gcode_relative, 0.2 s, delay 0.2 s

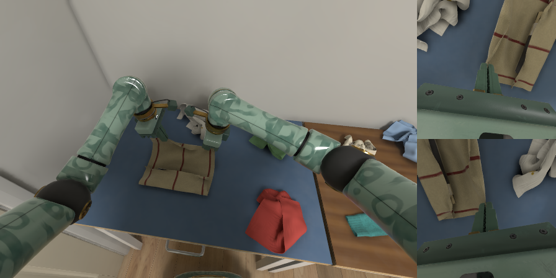R 515 3 861, 12 20 -97, 98 -17 9, 2. L 548 156 866, 5 -23 -97, -98 15 -8, 2. Base. Head 0 52. Camera 136 0 1383, 62 0 -79, 0 -100 0

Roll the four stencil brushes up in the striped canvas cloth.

T1 G91 G1 X-14.6 Y1.4 Z9.8 A0.2 B-0.6 C-0.1 S3.8
T2 G91 G1 X-15.5 Y2.5 Z11.2 A-0.1 B-0.7 C0.0 S3.7
